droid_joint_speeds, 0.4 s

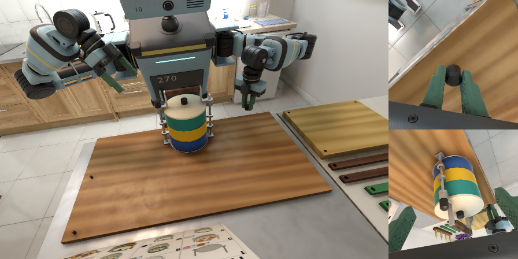R joints 114 59 -42 131 -63 92 -173, 353 -182 1139, 16 50 -85, -95 30 0, 109. L joints 115 67 -79 137 95 -96 15, 356 272 951, 1 0 -100, 82 58 1, 21. Torso joints 394. Base. Camera 973 -30 1410, -75 8 -66, 16 98 -7

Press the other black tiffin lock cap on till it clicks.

[0.01, 0.00, 0.00, 0.00, 0.00, 0.00, 0.01, 0.01, 0.39, -0.57, 0.22, -0.33, 0.48, -0.31, 0.34, 1.00, -0.002, 0.000, 0.000, 0.000]
